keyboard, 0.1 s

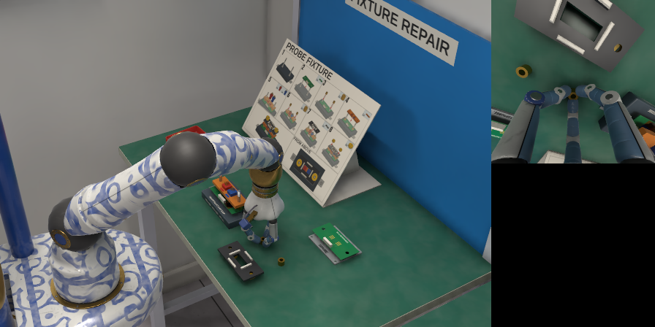R 44 1115 1202, -1 100 1, -50 -1 87, 11, tips 0 -13 146, 11 7 146, -13 7 146. Base. Camera 1131, 0 60 80, 100 0 0

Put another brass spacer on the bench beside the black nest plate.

> x11 thumb 0 -2 1 index 3 2 2 middle -3 2 2
